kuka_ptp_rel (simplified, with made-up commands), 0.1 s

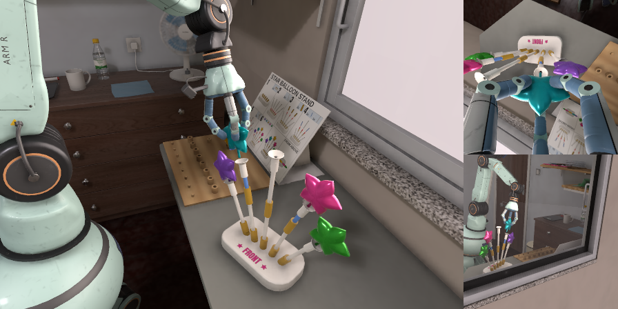R joints 18 -4 118 -21 57 -58, 314 -192 323, -6 -34 -94, 62 72 -31, 33, tips 0 -24 145, 20 12 145, -23 13 147. Torso joints 258. Base. Camera -148 -546 652, 66 51 -56, 62 -78 3

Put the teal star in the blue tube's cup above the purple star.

PTP_REL {A1 0.18, A2 -0.01, A3 0.53, A4 -0.17, A5 -1.09, A6 -0.06}
GRIP(18.1)
